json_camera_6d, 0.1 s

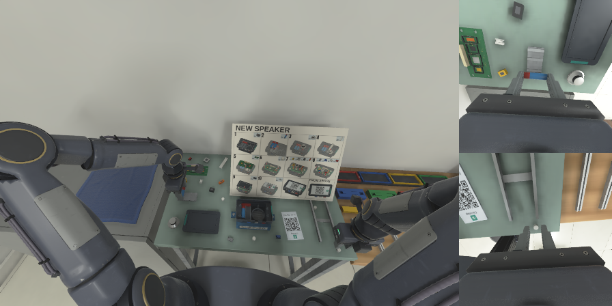R 372 302 611, 0 68 73, 100 5 -5, 23. L -189 151 736, 0 68 74, -7 73 -68, 48. Base. Camera 695, 0 -68 -73
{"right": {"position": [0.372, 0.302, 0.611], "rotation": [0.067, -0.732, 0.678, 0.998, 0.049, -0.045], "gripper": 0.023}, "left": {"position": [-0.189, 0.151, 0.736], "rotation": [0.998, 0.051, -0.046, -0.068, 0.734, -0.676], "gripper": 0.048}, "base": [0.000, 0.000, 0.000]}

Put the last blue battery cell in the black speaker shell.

{"right": {"position": [0.372, 0.302, 0.611], "rotation": [0.067, -0.732, 0.678, 0.998, 0.050, -0.045], "gripper": 0.023}, "left": {"position": [-0.141, 0.147, 0.709], "rotation": [0.998, 0.052, -0.045, -0.069, 0.733, -0.676], "gripper": 0.038}, "base": [0.000, 0.000, 0.000]}
